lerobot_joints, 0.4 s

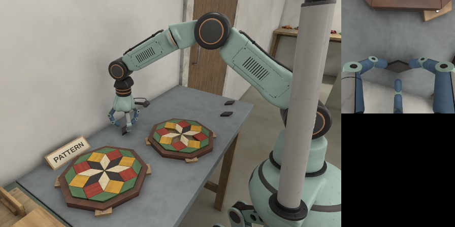R joints -29 40 74 -5 58 -67, 510 290 23, 0 0 -100, -14 99 0, 52, tips 0 -34 136, 29 17 135, -30 17 135. Torso joints 216. Base. Camera -164 699 525, 62 -61 -49, -69 -72 3
{"j1.pos": -28.8, "j2.pos": 39.9, "j3.pos": 73.7, "j4.pos": -5.4, "j5.pos": 57.8, "j6.pos": -66.7, "grip.pos": 37, "thumb_x.pos": 0.0, "thumb_y.pos": -33.8, "thumb_z.pos": 135.7, "index_x.pos": 29.3, "index_y.pos": 16.5, "index_z.pos": 135.4, "middle_x.pos": -30.1, "middle_y.pos": 17.3, "middle_z.pos": 135.1, "t1.pos": 216.4, "forward.pos": 0.0, "left.pos": 0.0, "turn_left.pos": 0.0}

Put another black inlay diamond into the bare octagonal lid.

{"j1.pos": -28.8, "j2.pos": 40.1, "j3.pos": 73.8, "j4.pos": -5.5, "j5.pos": 57.2, "j6.pos": -66.6, "grip.pos": 37, "thumb_x.pos": 0.0, "thumb_y.pos": -33.6, "thumb_z.pos": 136.2, "index_x.pos": 28.9, "index_y.pos": 16.5, "index_z.pos": 134.7, "middle_x.pos": -30.3, "middle_y.pos": 17.5, "middle_z.pos": 135.2, "t1.pos": 216.4, "forward.pos": 0.0, "left.pos": 0.1, "turn_left.pos": 0.0}
